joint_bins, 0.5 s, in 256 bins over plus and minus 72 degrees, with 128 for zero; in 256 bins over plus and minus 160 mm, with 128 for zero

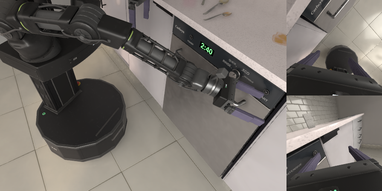R joints -13 81 -7 45 21 -20 -32, 904 -4 821, 96 14 -24, 14 -99 0, 110. L joints -15 -9 -8 137 -25 57 22, 332 215 864, 0 0 -100, 0 -100 0, 110. Torso joints 445. Camera 775 -554 1340, -32 59 -74, 87 49 1

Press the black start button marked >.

125 138 120 109 148 136 117 254 128 128 128 128 128 128 128 255 128
